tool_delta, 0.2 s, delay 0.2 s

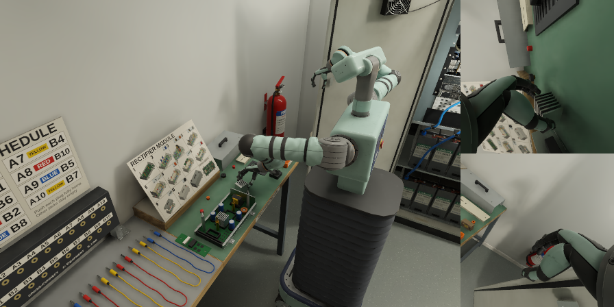R 455 624 1521, 0 100 0, -74 0 67, 39, tips 13 14 105, 20 64 106, 5 65 105. L 33 960 1131, -54 70 -46, 65 0 -76, 56, tips 13 -5 105, 20 -73 105, 6 -73 105. Base. Camera 995, -2 57 82, 100 4 0

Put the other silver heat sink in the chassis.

R500500500500500500500t500500500m500499500 L500500500500500500491t500496500i500505500m500505500
